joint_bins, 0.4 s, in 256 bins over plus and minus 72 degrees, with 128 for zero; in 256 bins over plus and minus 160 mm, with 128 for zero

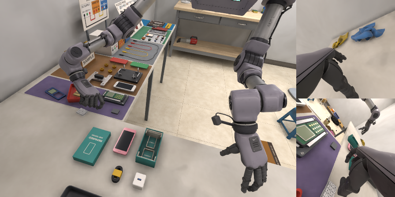R joints 16 36 66 80 -76 -110, 496 -442 44, 36 4 -93, 12 99 8, 28, tips 15 17 109, 24 77 110, 5 43 74, -11 40 66, -27 38 59. L joints 25 -7 78 152 72 -144, 619 152 97, 1 0 -100, -83 -55 -1, 96, tips 15 12 123, 26 -105 124, 5 -106 125, -16 -106 122, -40 -102 103. Torso joints 597. Base. Camera 942 -80 585, -74 -17 -65, -29 96 8

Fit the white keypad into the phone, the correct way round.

136 130 112 127 131 130 75 128 128 128 128 128 128 128 128 128 128 128 128 128 128 128 128 128 128 128 128 128 255 128 128 128 128 128 128 128 128 128 128 128 128 128 128 128 128 128 128 128
